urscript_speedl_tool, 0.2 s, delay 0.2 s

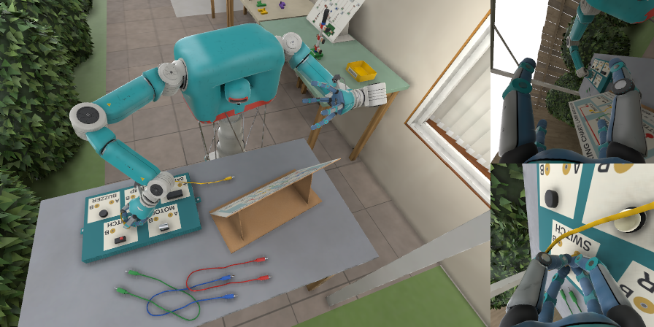R -387 823 346, -64 70 -30, 76 55 -35, 2, tips 0 -10 121, 3 0 121, 0 6 122, -14 0 122. L 240 519 624, -97 7 -22, -17 42 89, 126, tips 0 73 123, 73 0 123, 0 -73 123, -73 0 123. Base. Camera 880, 2 80 60, 100 -3 0

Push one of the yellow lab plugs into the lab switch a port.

speedl(in_tool([-0.002, -0.003, -0.004, 0.00, 0.00, 0.00]), a=5) # right
rq_move(255) # right
set_thumb([0.000, -0.003, 0.009]) # right
set_index([0.007, 0.000, 0.012]) # right
set_middle([0.000, 0.009, 0.012]) # right
set_ring([-0.005, 0.000, 0.010]) # right
speedl(in_tool([0.000, 0.000, 0.000, 0.00, 0.00, 0.00]), a=5) # left
rq_move(0) # left
set_thumb([0.000, 0.000, 0.000]) # left
set_index([0.000, 0.000, 0.000]) # left
set_middle([0.000, 0.000, 0.000]) # left
set_ring([0.000, 0.000, 0.000]) # left
set_base([0.000, 0.000, 0.00])
